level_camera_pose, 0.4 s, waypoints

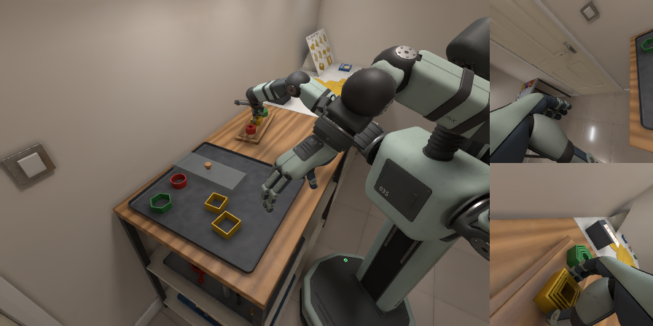R 60 644 1170, 1 100 0, 34 0 94, 50, tips 13 7 105, 20 70 105, 5 70 105, -9 36 47. L 81 323 318, 0 100 0, 94 0 35, 81, tips 13 10 103, 18 -89 104, 3 -89 105, -11 -90 102. Base. Camera 1547, 0 63 78, 100 0 0
R515661543501600500534500594050t500500500i500500500m500500500r500500500 L520581330500600500594500535081t500500500i500500500m500500500r500500500 B500500500

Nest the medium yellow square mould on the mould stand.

R515658543501600500534500594060t500495500i500506500m500506500r500500502
